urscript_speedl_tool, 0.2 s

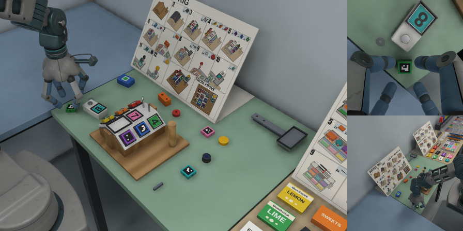R -330 700 850, 0 100 0, -70 0 -71, 52, tips 0 -36 157, 35 0 157, 0 35 157, -36 0 157. Base. Camera 747, -1 67 74, 100 1 0

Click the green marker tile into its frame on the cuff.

speedl(in_tool([-0.001, 0.000, 0.059, 0.00, 0.00, -0.05]), a=5)
rq_move(173)
set_thumb([0.000, 0.000, 0.000])
set_index([0.000, 0.000, 0.000])
set_middle([0.000, 0.000, 0.000])
set_ring([0.000, 0.000, 0.000])
set_base([0.000, 0.000, 0.00])
